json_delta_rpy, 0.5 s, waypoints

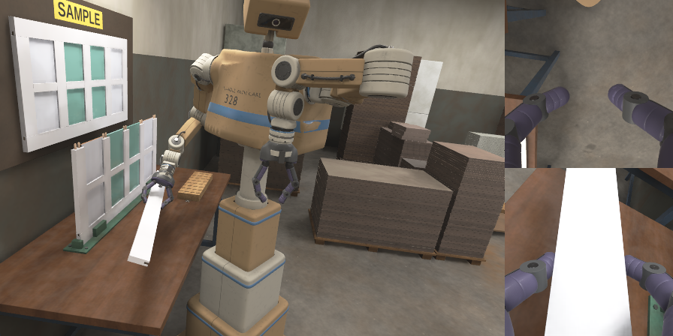R 243 -282 914, 70 48 -52, 69 -62 36, 47, tips 0 -31 145, 0 32 146. L 282 271 1143, 0 0 -100, -71 70 0, 32, tips 0 24 146, 0 -24 146. Base. Camera 923 673 1453, -76 -57 -30, -62 78 11

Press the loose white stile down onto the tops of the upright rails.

{"right": {"position": {"x": 0.0, "y": 0.1, "z": 0.6}, "rotation": {"roll": -0.3, "pitch": -0.3, "yaw": 0.0}, "grip": 0.26, "thumb": {"thumb_x": 0.0, "thumb_y": 34.7, "thumb_z": -13.9}, "index": {"index_x": 0.0, "index_y": -49.1, "index_z": -24.9}}, "left": {"position": {"x": 0.0, "y": 0.0, "z": 0.1}, "rotation": {"roll": 0.1, "pitch": 0.0, "yaw": 0.0}}, "base": {"forward": 0.0, "left": 0.0, "turn_left": -8.8}}
